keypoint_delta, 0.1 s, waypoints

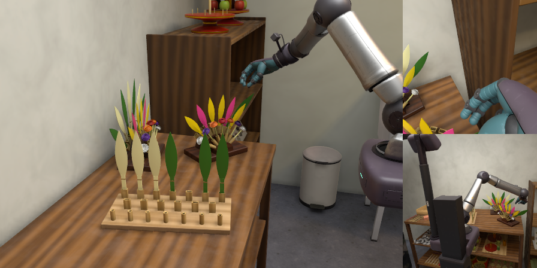R 172 354 1483, -59 73 -34, -52 -3 85, 20, tips 15 29 124, 24 64 125, 6 64 125, -10 40 67, -22 39 60. Base. Camera 619, 0 35 94, 100 1 0

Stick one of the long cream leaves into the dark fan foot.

R498500495504501495499500502t500500500i499500500m500500500r500500500l500500500 B500500500
